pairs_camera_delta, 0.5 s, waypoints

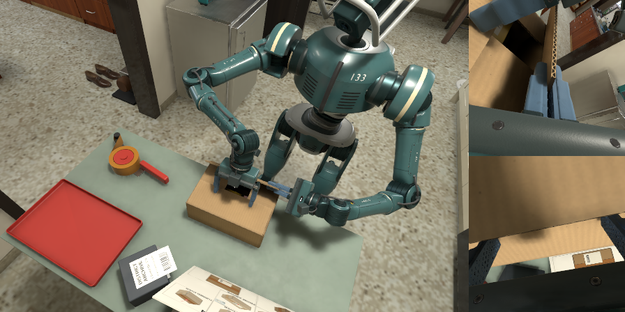R -2 125 875, -16 79 60, 92 34 -21, 110. L 118 95 878, -83 -32 46, 35 -94 -2, 3. Base. Camera 893, 6 -62 -79

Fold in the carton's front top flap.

R: position x=+1 y=-14 z=-18 rotation rx=+0.1 ry=+0.4 rz=-0.2 grip=-40 | L: position x=+48 y=+17 z=-8 rotation rx=-0.2 ry=+0.2 rz=-0.2 grip=+61 | base forward=+0 left=+0 turn_left=+0.0
